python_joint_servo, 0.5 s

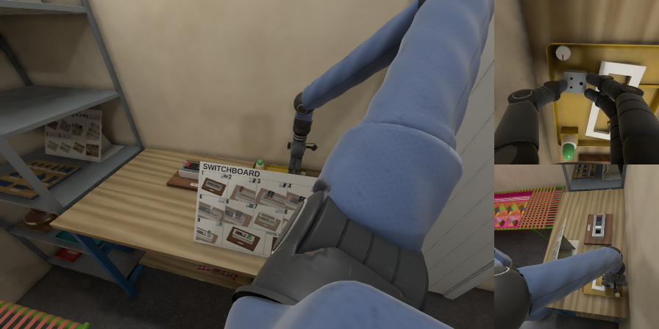R joints 15 124 -60 110 -41 18 -11, 310 -862 52, 1 0 -100, -28 96 0, 30, tips 0 -27 177, 15 25 178, -15 25 178. Torso joints 637. Head -58 36. Camera 99 -84 648, 43 -68 -59, -84 -54 0
arm.servo_j([0.270, 2.161, -1.053, 1.921, -0.716, 0.309, -0.192])
arm.gripper.move(0.030)
arm.move_thumb(0.000, -0.027, 0.177)
arm.move_index(0.015, 0.025, 0.178)
arm.move_middle(-0.015, 0.025, 0.178)
torso.move(0.637)
head.move(-1.004, 0.625)

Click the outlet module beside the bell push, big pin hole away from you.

arm.servo_j([0.270, 2.158, -1.055, 1.921, -0.714, 0.305, -0.192])
arm.gripper.move(0.021)
arm.move_thumb(0.000, -0.023, 0.176)
arm.move_index(0.015, 0.021, 0.178)
arm.move_middle(-0.015, 0.022, 0.178)
head.move(-1.002, 0.625)
